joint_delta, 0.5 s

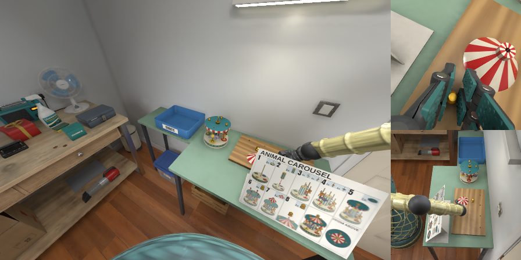R joints 126 34 9 103 15 -33 60, 719 -274 51, 5 60 -80, 100 -9 0, 14. Torso joints 670. Camera 133 22 711, 76 21 -62, 27 -96 0

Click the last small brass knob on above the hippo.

R550489509535513544587486 T499
